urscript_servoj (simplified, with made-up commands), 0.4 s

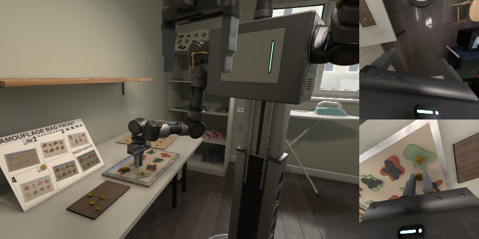R joints -9 7 20 106 45 -103 15, 297 -457 66, 0 0 -100, 98 20 0, 19. L joints 125 8 -112 84 -78 36 162, 550 99 540, 0 0 -100, 0 100 0, 110. Torso joints 879. Base. Camera 803 311 524, -70 -67 -23, -70 72 2
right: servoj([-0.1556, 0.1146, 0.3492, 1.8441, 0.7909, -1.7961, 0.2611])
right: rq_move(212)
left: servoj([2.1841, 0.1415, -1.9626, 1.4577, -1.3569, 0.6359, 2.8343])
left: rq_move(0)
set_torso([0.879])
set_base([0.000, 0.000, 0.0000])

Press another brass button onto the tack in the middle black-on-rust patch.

right: servoj([-0.2953, 0.0107, 0.4680, 1.9650, 0.8082, -1.7630, 0.1238])
right: rq_move(255)
left: servoj([2.1837, 0.1401, -1.9634, 1.4557, -1.3567, 0.6356, 2.8336])
set_base([0.000, 0.000, -0.0001])
